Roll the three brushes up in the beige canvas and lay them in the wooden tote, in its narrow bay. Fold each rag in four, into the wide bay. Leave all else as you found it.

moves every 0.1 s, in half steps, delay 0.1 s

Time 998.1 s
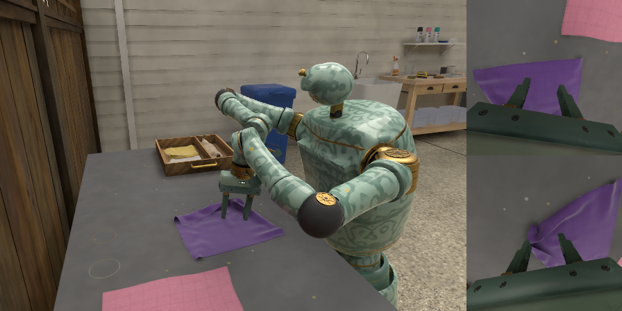C519 R510620506482598492533498406052e492556577 L499619455485599493402484489052e544584400

R506504489500496500503 L468504518494534498503
R506502489 L468504518494534498500
R508502490502498501500 L468504516494534500500
R506502489502498501500 L468504516496534500500
R506504489500496500500 L470504517496534499500e487510529
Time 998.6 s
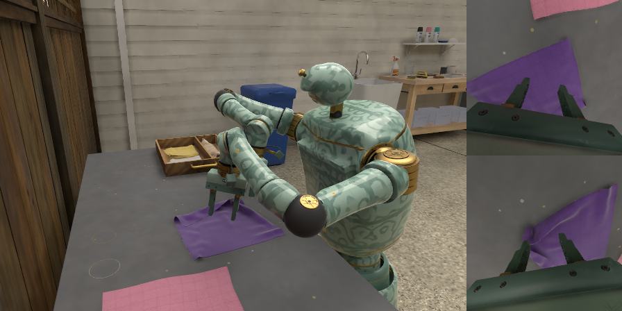C519 R512621504483598492536499407055e492556573 L490620459485599492403487520055e538589408

R505504491 L470504518494534498500e487506529
R505502491500496500500 L468504518494534500500e486504531
R506502489 L468506518494534500500
R507502488501496498503 L468504518494534498503
R508504490 L470504518494534498500e487510534
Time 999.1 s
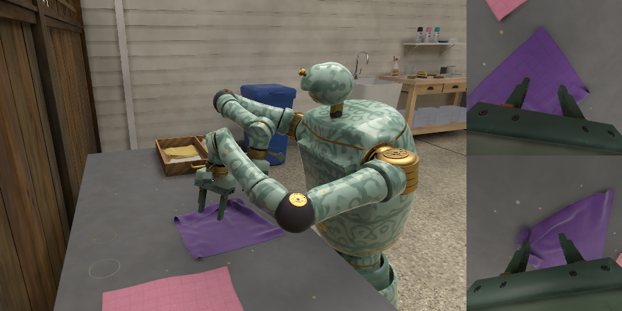C519 R513622501483598492539499408055e491556569 L482622464485599492414491550055e534591416

R505504491500498500500 L468504518496534500500e489504530
R506502489502496501500 L468504516496534500500
R506502489 L468502516494534500500
R506502489500498500500 L468504518494534500500
R505504491500498500500 L468504518494534498500
